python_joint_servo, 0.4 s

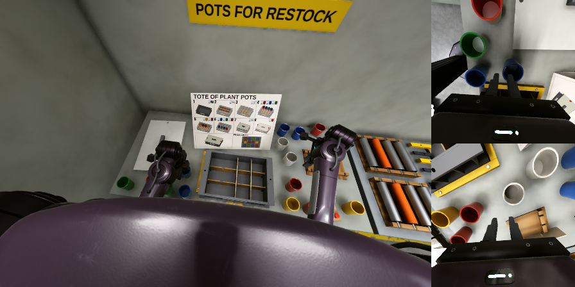R joints 4 6 13 98 21 -105 -105, 446 -364 118, 0 1 -100, 95 -32 0, 25. L joints -22 6 -11 121 11 -98 -89, 330 189 98, 0 0 -100, 100 -1 0, 18. Torso joints 878. Base. Camera 120 8 753, 50 7 -86, 13 -99 0
right.servo_j([0.066, 0.103, 0.233, 1.718, 0.370, -1.824, -1.839])
right.gripper.move(0.025)
left.servo_j([-0.390, 0.108, -0.190, 2.119, 0.198, -1.711, -1.556])
left.gripper.move(0.018)
torso.move(0.878)
base.move(0.000, 0.000, 0.000)

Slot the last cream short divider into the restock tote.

right.servo_j([0.211, 0.181, 0.316, 1.511, 0.525, -1.791, -1.543])
